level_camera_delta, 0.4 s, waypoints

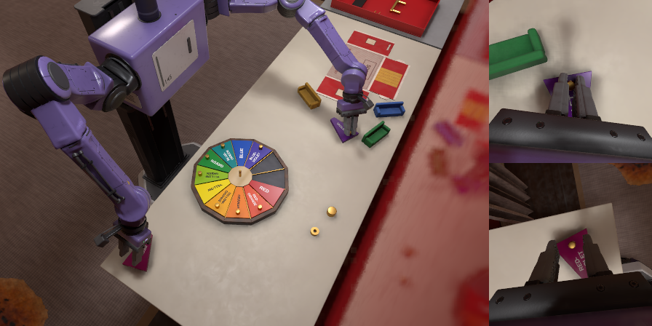R -319 955 305, -23 91 -34, -83 0 55, 38. L 396 999 788, 9 89 -45, -98 0 -20, 12. Base. Camera 1029, 0 84 54, 100 0 0

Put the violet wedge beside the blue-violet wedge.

L481457498500496500488 B500500500
